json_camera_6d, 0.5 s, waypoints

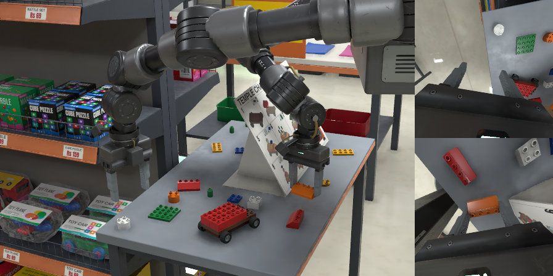R 256 129 1597, 4 93 38, -75 -22 62, 62. L -179 120 1416, 4 93 38, 74 -28 61, 74. Base. Camera 788, -4 -92 -38
{"right": {"position": [0.256, 0.129, 1.597], "rotation": [-0.662, 0.304, -0.685, -0.749, -0.223, 0.624], "gripper": 0.062}, "left": {"position": [-0.179, 0.120, 1.416], "rotation": [-0.668, -0.255, 0.699, 0.743, -0.281, 0.607], "gripper": 0.074}, "base": [0.000, 0.000, 0.000]}

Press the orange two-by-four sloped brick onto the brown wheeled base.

{"right": {"position": [0.218, 0.116, 1.573], "rotation": [-0.979, 0.111, -0.171, -0.200, -0.365, 0.909], "gripper": 0.052}, "left": {"position": [-0.179, 0.120, 1.416], "rotation": [-0.668, -0.254, 0.700, 0.743, -0.281, 0.607], "gripper": 0.074}, "base": [0.000, 0.000, 0.001]}
